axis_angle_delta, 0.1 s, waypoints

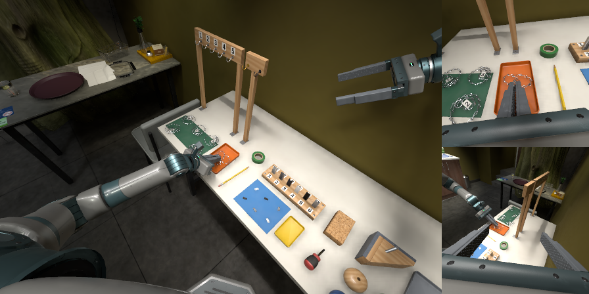R 722 -213 407, 15 85 -50, 99 -16 1, 128. L 643 166 34, 70 -36 -62, -46 -89 0, 5. Camera 131 19 734, 63 16 -76, 24 -97 0

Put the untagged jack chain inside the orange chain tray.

right position: 0.0 -0.1 0.0; rotation: -0.23 -0.97 -0.08 0.1
left position: 0.0 0.0 0.1; gripper: 0.0
